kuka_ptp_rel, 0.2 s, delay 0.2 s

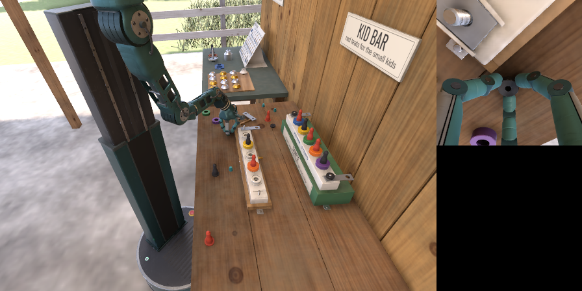R joints -96 13 74 -28 -56 -133, 75 427 18, 0 0 -100, -52 -85 0, 22, tips 0 -19 152, 16 9 152, -18 10 152. Torso joints 840. Base. Camera 681 -364 747, -51 58 -64, 78 62 -5

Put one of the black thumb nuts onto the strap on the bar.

PTP_REL {A1 0.02, A2 -0.32, A3 3.20, A4 0.68, A5 -2.71, A6 -1.26}
GRIP(6.1)
